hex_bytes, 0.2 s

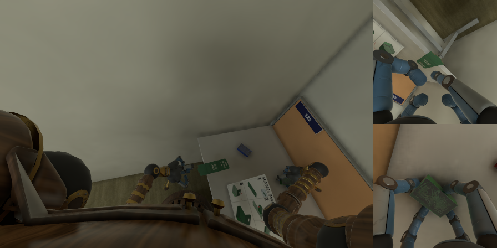R 700 1069 194, 0 100 0, -100 0 8, 90, tips 0 -60 179, 40 0 177, -1 49 179, -32 0 174. L 12 988 233, 69 70 17, -68 71 -17, 14, tips 0 0 179, 34 0 132, 0 -34 132, -34 0 132. Base. Camera 1088, 0 85 52, 100 0 0

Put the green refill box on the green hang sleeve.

7F780B76A8008008009D5800800800800800800800800800800800800800800800800800800ED9800800800800800800800800800800800800800800800
